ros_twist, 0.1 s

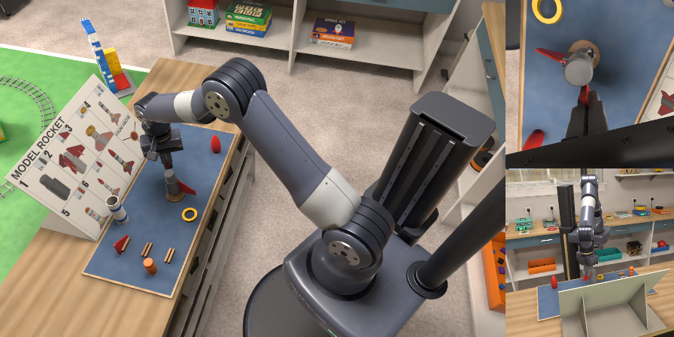R 180 -564 116, 0 1 -100, 90 -44 0, 2. Base. Camera 445 115 970, -41 -46 -79, -75 67 0

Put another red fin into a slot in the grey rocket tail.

twist: {linear: {x: 0.003, y: -0.001, z: -0.024}, angular: {x: 0.00, y: 0.00, z: 0.00}}
gripper: {position: 0.000}
cmd_vel: {linear: {x: 0.000, y: 0.000}, angular: {z: 0.00}}
